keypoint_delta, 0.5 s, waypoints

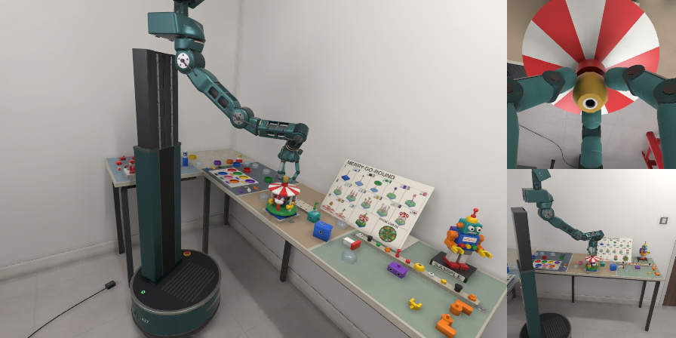R 188 401 1100, -1 100 -1, 28 0 -96, 28, tips 0 -23 152, 19 11 153, -19 11 153. Base. Camera 1391, 3 32 95, 100 -9 0

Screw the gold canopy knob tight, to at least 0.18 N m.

R500500500521500482479500516t500509496i488493494m513493493 B500500500
